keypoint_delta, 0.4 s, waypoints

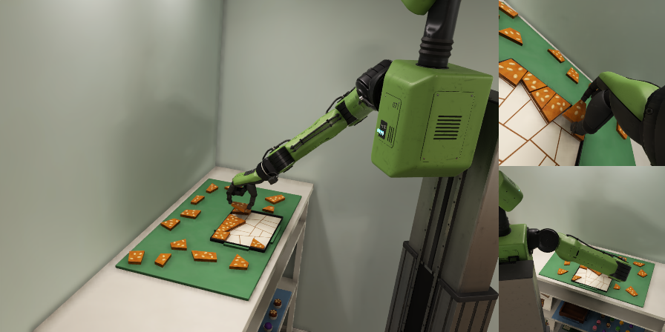R 16 702 1470, -10 99 13, -96 -13 23, 34, tips 15 12 124, 15 78 126, 6 44 68, -10 41 60. Base. Camera 1618, 3 36 93, 100 -7 0

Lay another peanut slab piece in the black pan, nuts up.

R501533498485499505514502498t500505500i501496499m500500501r500500500 B500500500
